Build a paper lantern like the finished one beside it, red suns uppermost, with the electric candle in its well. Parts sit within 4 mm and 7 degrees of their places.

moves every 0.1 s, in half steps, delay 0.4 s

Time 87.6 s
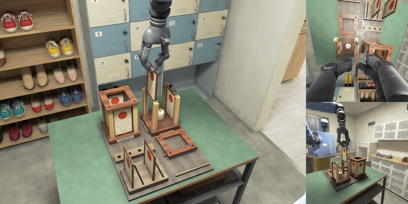C538 R502634481492600500408493460000t500489676i515511678m485512677e616538443

R493498492
R493498492
R498502495
R503506499
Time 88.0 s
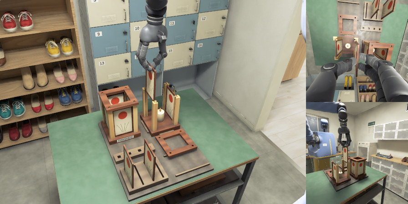C538 R500635483493600498408493461000t500489676i515511678m485512677e610539443

R504520500
R504534497
R500546496
R497546496
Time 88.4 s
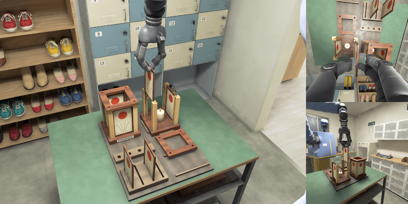C538 R499635483493600498408493461000t500489676i515511678m485512677e609539443

R497538496e489522515
R500524496e489514508
R500508496
hold
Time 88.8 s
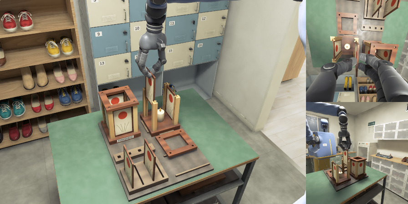C538 R499643483493600498408493461000t500489676i515511678m485512677e610543446

hold
R499518497
R499542497
R499566497
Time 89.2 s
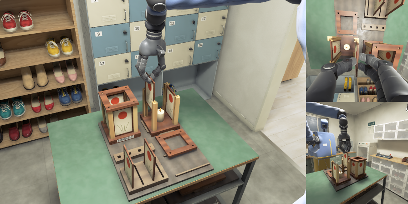C538 R499648483493600498408493461000t500489676i515511678m485512677e610545447

R502578496e490542526
R500574496
R500560496502500501500
R500544496
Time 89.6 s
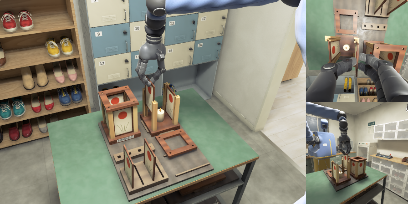C538 R499655483493600498408493461000t500489676i515511678m485512677e610548449

R500526496
R500510496
hold
hold
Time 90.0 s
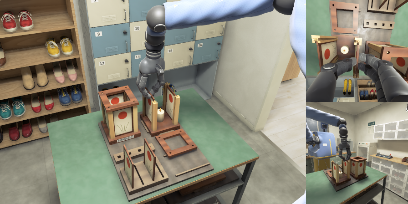C538 R499670483493600498408493461000t500489676i515511678m485512677e610555454

Rt500507497i500494498m500494498
Rt500502499i500498499m500498499
Rt500499500i500501500m500501500
Rt500498500i500502500m500502500
Rt500497500i500503500m500503500
R499500497t500496500i500504500m500504500
Rt500495500i500504500m500504500
Rm500502500
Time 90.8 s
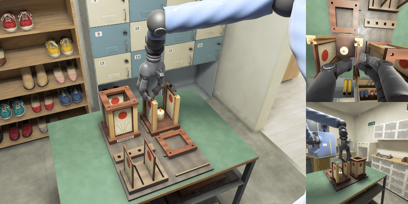C538 R499673483493600498408493461003t500487677i515513678m485513678e610558455

R500484496
R500464496
R496446485e492476485
R492436465e490468480
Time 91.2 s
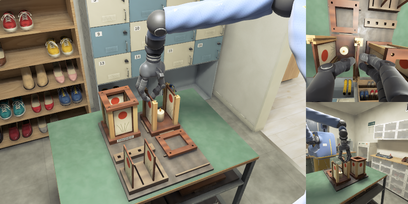C538 R499673483493600498408493461012t500483677i515517678m485517678e610558455

R484444440e489472481
R479466413e484484488
R474488395e479494492
R472504385e473500496
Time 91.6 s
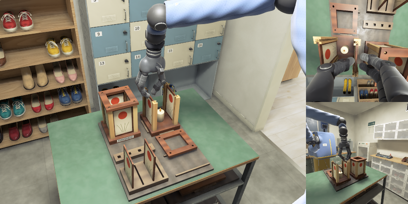C538 R499665481493600499408493461014t500481677i515517678m485517678e610554453

R470512380e468504498
R470514380497500501500e462506500
R470514380e457506497
R470514380e453506496
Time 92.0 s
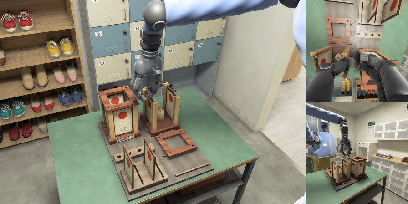C538 R494659462493600499408493461014t500481677i515517678m485517678e609549450

R471514378e445508494
R470512380e442506492
R470514384e441506490
R474516395e441510490
